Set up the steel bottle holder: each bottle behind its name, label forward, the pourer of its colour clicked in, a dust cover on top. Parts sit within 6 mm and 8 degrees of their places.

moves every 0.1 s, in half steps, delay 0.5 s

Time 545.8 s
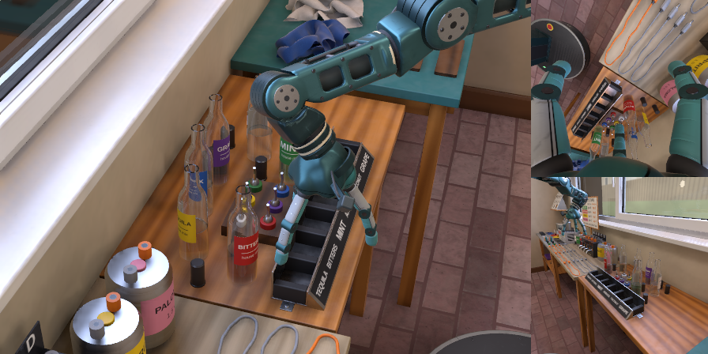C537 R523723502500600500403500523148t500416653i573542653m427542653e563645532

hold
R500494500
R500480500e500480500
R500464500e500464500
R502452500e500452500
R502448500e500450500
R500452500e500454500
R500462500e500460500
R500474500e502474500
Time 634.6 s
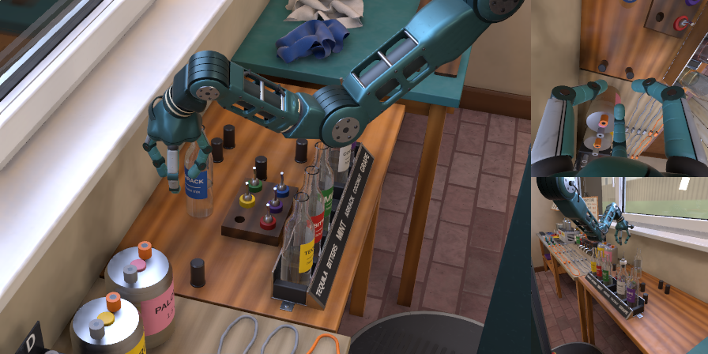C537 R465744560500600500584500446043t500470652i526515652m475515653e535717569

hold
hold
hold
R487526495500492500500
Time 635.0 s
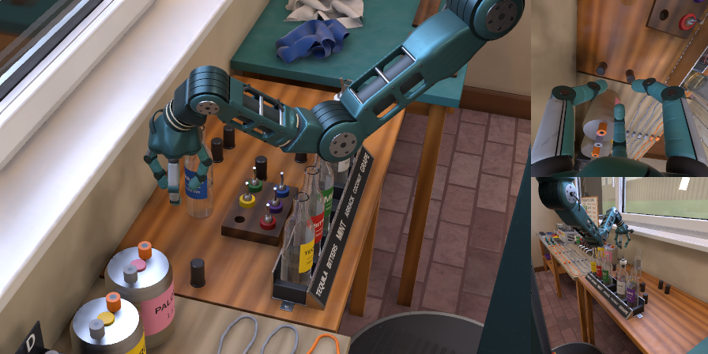C537 R465748560500600500584500446043t500470652i526515652m475515653e535723569

R472550487500482500500
R463572484500472500500
R458586485500466500500
R459590492500464500500
R462582496500464502500
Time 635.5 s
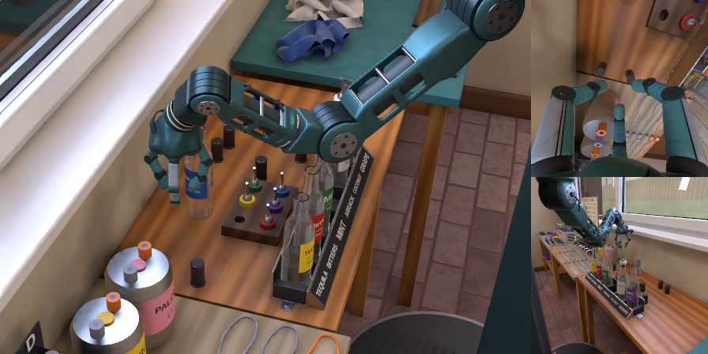C537 R464750560500600500586500448043t500470652i526515652m475515653e535723569

R469566500497470503500
R477548502497478503500
R487526503500486502500
hold
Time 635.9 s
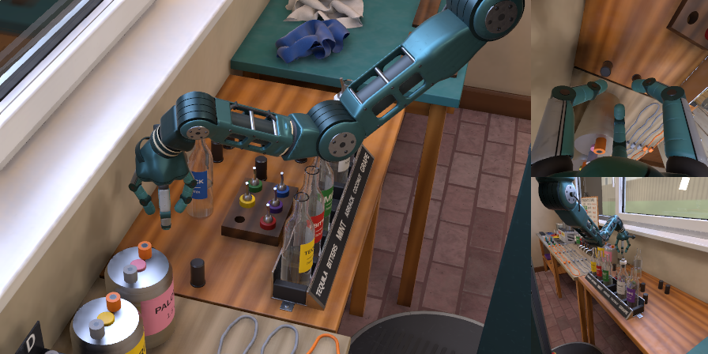C537 R455768557501600501595499470043t500470652i526515652m475515653e534722570

R500500500500500502500
hold
hold
hold
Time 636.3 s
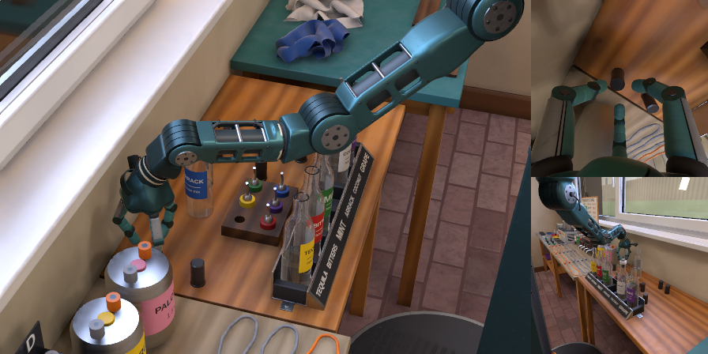C537 R450779557501600500599499487043t500470652i526515652m475515653e531719572

hold
R498520500t500505500i496498500m504497500
R498540501
R500546502t500505500i496498500m505497500
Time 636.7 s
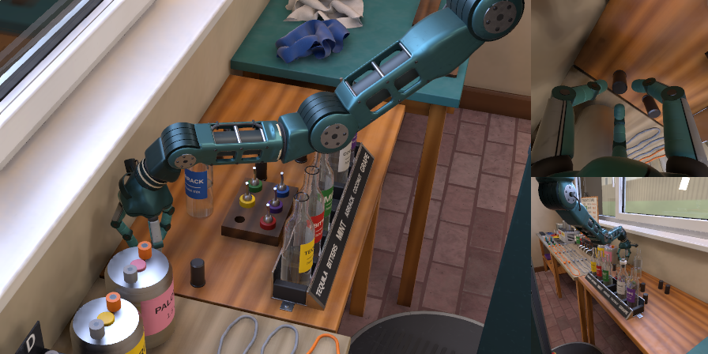C537 R450779557500600500599500487043t500470652i526515652m475515653e532720572

R500540502t500505500i496498500m505497500
R502524500t500505500i496498500m505497500
Rt500505500i496498500m505497500
Rt500505500i496498500m505497500
R500500500t500502500i501500500m501500500
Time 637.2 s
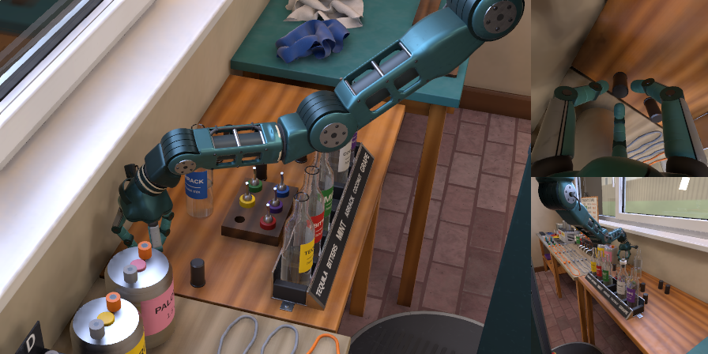C537 R450786557500600500599500487034t500475652i522513652m478512653e531718572

Rt500510495i487492493m514492492
Rt500520489i474485483m526485482
Rt500527483i466480474m534480473
Ri467481475
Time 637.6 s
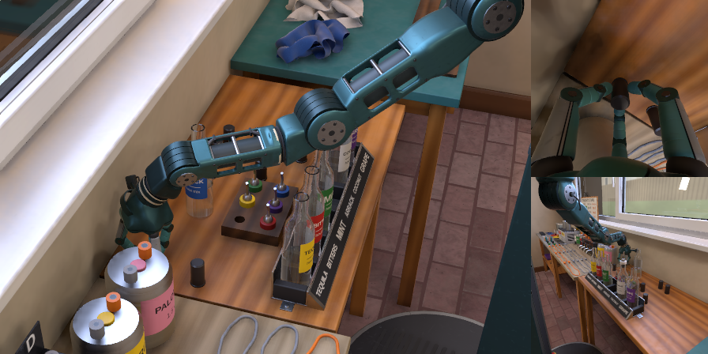C537 R450788557500600500599500487025t500480653i519511653m483510653e530718572

Rt500524485i467481476
Rt500524486
R500496500
R500478500
